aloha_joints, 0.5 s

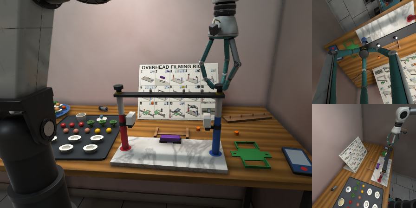R joints 77 105 -79 118 -88 87 161, 293 -472 1072, 0 0 -100, 84 55 0, 29, tips 0 -21 199, 18 10 199, -18 11 199. Torso joints 473. Base. Camera -346 -366 1253, 92 15 -35, 14 -99 -5
[1.343, 1.826, -1.377, 2.065, -1.542, 1.521, 2.804, 0.16, 0.000, -0.021, 0.199, 0.018, 0.010, 0.199, -0.018, 0.011, 0.199, 0.473, 0.000, 0.000, 0.000]

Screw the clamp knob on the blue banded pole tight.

[1.315, 1.826, -1.354, 2.063, -1.537, 1.513, 2.104, 0.21, 0.000, -0.025, 0.199, 0.021, 0.012, 0.199, -0.021, 0.014, 0.200, 0.473, 0.000, 0.000, 0.000]
